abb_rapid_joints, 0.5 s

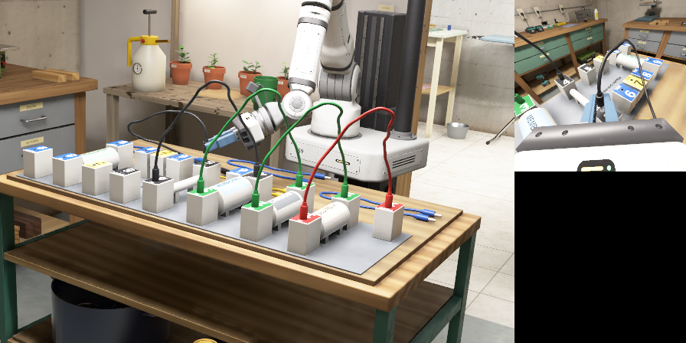R joints -23 35 117 -106 54 -29, 656 64 989, 74 -53 -41, -58 -81 -1, 13. Torso joints 512. Base. Camera 1876 1263 1424, -73 -63 -28, -66 75 6
MoveAbsJ [-23.0,34.9,117.0,-106.5,54.2,-29.3], vmax, fine, tool0;
g_MoveTo 13.0;
Set_torso [512.1];
Set_base [0.0,0.0,0.0];

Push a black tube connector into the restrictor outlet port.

MoveAbsJ [-22.8,37.5,116.8,-108.4,55.3,-26.6], vmax, fine, tool0;
g_MoveTo 0.0;
Set_base [-0.2,0.0,0.0];
